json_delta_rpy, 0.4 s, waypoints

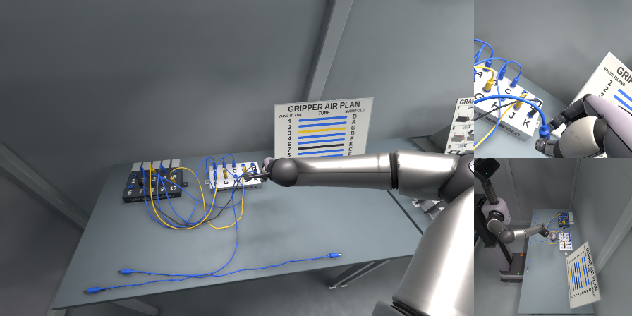R 528 -140 165, 12 17 -98, 97 -22 8, 3, tips 12 29 105, 13 51 106, 6 37 55, -8 35 49. Base. Camera 131 -11 679, 69 -7 -72, -11 -99 0

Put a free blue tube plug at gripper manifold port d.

{"arm": {"position": {"x": 94.9, "y": 22.3, "z": 3.6}, "rotation": {"roll": 18.4, "pitch": -2.7, "yaw": -4.4}, "grip": 0.00, "thumb": {"thumb_x": 1.8, "thumb_y": 12.3, "thumb_z": -3.9}, "index": {"index_x": 2.0, "index_y": -11.8, "index_z": -3.9}, "middle": {"middle_x": 0.0, "middle_y": 0.0, "middle_z": -1.0}, "ring": {"ring_x": 0.0, "ring_y": 0.5, "ring_z": -1.0}}, "base": {"forward": -0.1, "left": -0.1, "turn_left": 0.0}}
